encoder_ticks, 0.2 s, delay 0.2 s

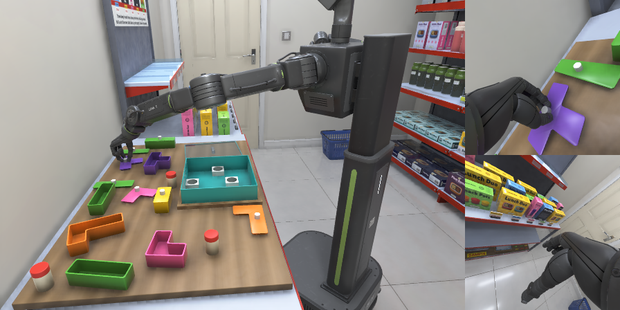R joints 114 92 -99 133 -105 74 -137, 418 -336 242, 0 0 -100, 100 0 0, 81, tips 13 -10 103, 18 89 104, 3 90 105, -11 90 102, -24 88 86. L joints 76 70 -98 57 81 -34 27, 550 618 40, 0 0 -100, -87 -49 0, 10, tips 13 -25 105, 21 -46 106, 5 -50 106, -8 -34 55, -18 -33 50. Torso joints 692. Base. Camera -459 1045 490, 65 -64 -40, -71 -71 -2
3347,3094,922,3561,853,2890,491,81,13,-10,103,18,89,104,3,90,105,-11,90,102,-24,88,86,2912,2843,929,2701,2969,1658,2354,10,13,-25,105,21,-46,106,5,-50,106,-8,-34,55,-18,-33,50,692,0,0,2048

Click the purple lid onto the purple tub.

3347,3093,922,3561,854,2890,492,81,13,-10,103,18,89,104,3,90,105,-11,90,102,-24,88,86,2916,2846,930,2704,2968,1652,2353,0,14,-43,99,18,-39,102,5,-40,102,-8,-34,53,-17,-33,48,692,0,0,2048
